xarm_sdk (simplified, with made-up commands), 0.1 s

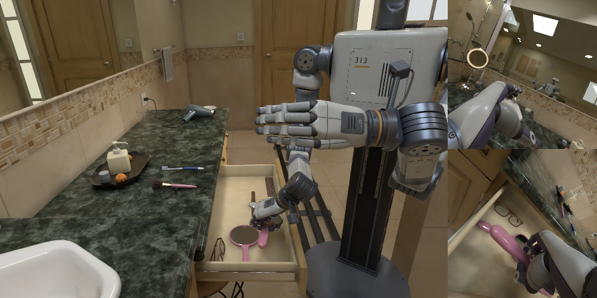R 403 -211 78, -19 -9 -98, 42 -91 0, 7, tips 18 31 106, 18 62 108, 6 45 63, -10 42 57, -22 41 51. L 621 -49 550, -3 -96 -26, -89 15 -42, 96, tips 15 12 123, 21 -106 124, 4 -106 125, -13 -107 122, -28 -104 102. Base. Camera 1070 184 713, -71 -59 -39, -62 78 -5
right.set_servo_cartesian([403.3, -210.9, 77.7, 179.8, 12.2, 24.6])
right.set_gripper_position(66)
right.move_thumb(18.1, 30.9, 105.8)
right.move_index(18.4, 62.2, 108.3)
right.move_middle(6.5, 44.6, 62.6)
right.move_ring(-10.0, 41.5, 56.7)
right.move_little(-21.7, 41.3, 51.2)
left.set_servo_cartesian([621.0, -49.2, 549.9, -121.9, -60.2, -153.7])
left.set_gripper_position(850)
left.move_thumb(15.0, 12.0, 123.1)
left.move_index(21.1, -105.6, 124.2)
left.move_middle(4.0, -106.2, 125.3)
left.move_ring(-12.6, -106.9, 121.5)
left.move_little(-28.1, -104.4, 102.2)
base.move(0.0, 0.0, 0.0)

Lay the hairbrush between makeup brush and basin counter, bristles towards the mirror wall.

right.set_servo_cartesian([400.5, -207.0, 90.7, 180.1, 11.5, 27.1])
right.set_gripper_position(0)
right.move_thumb(19.8, 48.6, 96.6)
right.move_index(21.9, 42.2, 95.8)
right.move_middle(6.5, 44.8, 62.3)
right.move_ring(-10.4, 41.9, 56.5)
right.move_little(-21.4, 41.5, 51.1)
left.set_servo_cartesian([620.9, -49.2, 549.9, -121.9, -60.2, -153.7])
base.move(-0.1, -0.1, 0.0)
